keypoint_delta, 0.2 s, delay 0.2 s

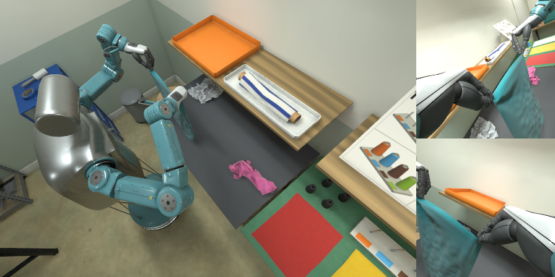R -208 623 563, -19 86 47, 66 -24 71, 0, tips 15 45 125, 22 49 125, 6 48 126. L -364 612 772, 27 94 -23, -96 27 -1, 0, tips 14 -45 123, 22 -50 126, 4 -42 122. Base. Camera 1073, -11 86 50, 99 13 0

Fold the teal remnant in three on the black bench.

R493491503509504497508504497t503528487i496480491m499491495 L497503503497499497497500498t504478489i496519491m501504498 B500500500
